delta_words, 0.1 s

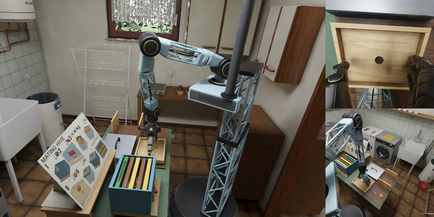R -35 924 1243, 0 100 0, 6 1 100, 152, tips 0 -96 174, 30 94 176, 0 94 176, -30 94 176. Camera 1012, 2 45 89, 100 -6 0

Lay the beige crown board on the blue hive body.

R left 1 down 17 near 2 tipaway 1t500500500i500500500m500499500r500500500
